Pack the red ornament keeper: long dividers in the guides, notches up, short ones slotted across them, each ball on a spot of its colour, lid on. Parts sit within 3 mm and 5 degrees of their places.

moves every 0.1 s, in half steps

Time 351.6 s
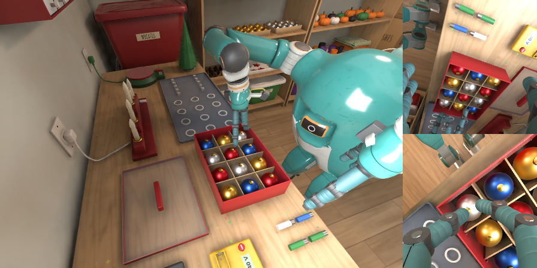C543 R535605372524597505468513406051t500490646i512515647m488603628e513559443 L560581300485597521419500441126t500575645i512426647m488426647e640529265

R487492440503538510500
R488492439502538511500
R487492440502538511500
R487492440502536511500
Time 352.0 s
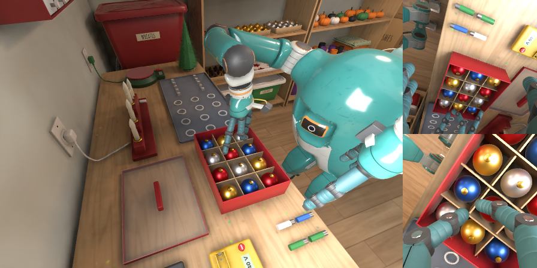C543 R532604359518598502443512419051t500490646i512515647m488603628e514555432 L560581300485597521419500441126t500575645i512426647m488426647e640529265

R488492439502536511500
R488492439502536511500
R490492440500538510500
R488492439500538510500e520478447
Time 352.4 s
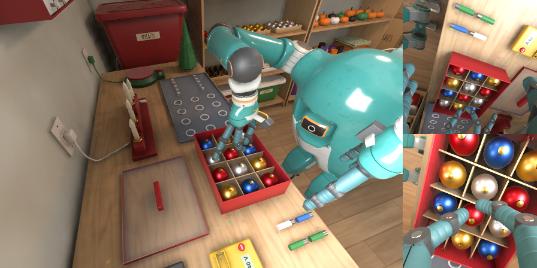C543 R530602347511599500424508435051t500490646i512515647m488603628e517552420 L560581300485597521419500441126t500575645i512426647m488426647e640529265

R487492440502536511500
R490492440502536511500
R490492443500534510500
R490494453501528508500
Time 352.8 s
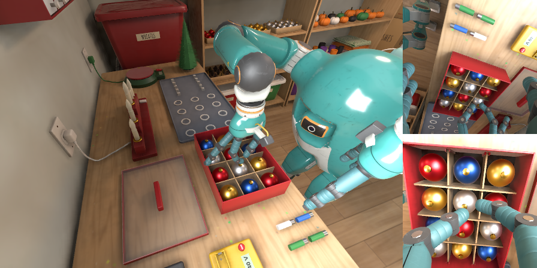C543 R527601334503600499409503458051t500490646i512515647m488603628e522548408 L560581300485597521419500441126t500575645i512426647m488426647e640529265

R494496468501520506500
R498498483500512503500
R498500496
hold
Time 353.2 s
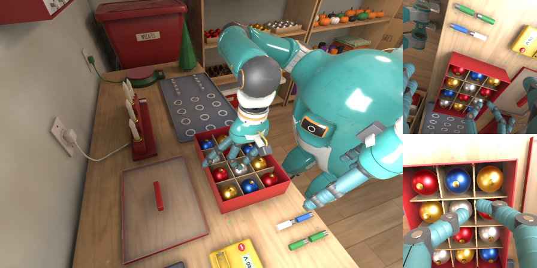C543 R526600328500600500404500471051t500490646i512515647m488603628e524548403 L560581300485597521419500441126t500575645i512426647m488426647e640530265

hold
R480500510t500488500i500509500m500472517
R459500522t500485500m500459519
R435500534
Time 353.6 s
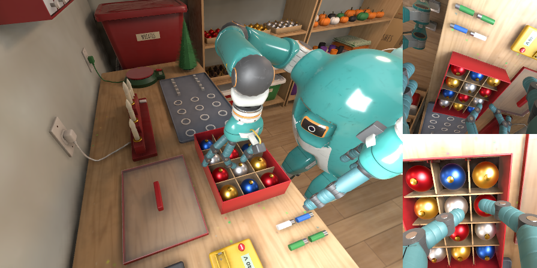C543 R522600330500600500405500470052t500482646i512520647m488582642e523548405 L560581300485597521419500441126t500575645i512426647m488426647e640530265

R416500542500498500500m500478505e484504535
R406500549m500486501
R404500548m500488500
R403504550m500489500
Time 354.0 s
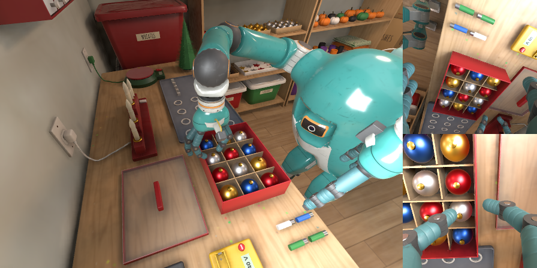C543 R503600340500600500405500469047t500475646i512524647m488556647e519550413 L560581300485597521419500441126t500575645i512426647m488426647e640529265

R403500550502498501500m500489500
R407500548m500489500
R416500542m500489500
R435502534m500488500
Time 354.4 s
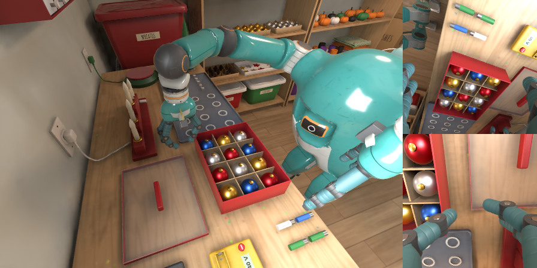C543 R483600350500600500405500469040t500475646i512524647m488543647e517553415 L560581300485597521419500441126t500575645i512426647m488426647e640529265

R458502523m500488500
R478500513m500488500
Rm500488500
Rt500503498i500498499m500499499
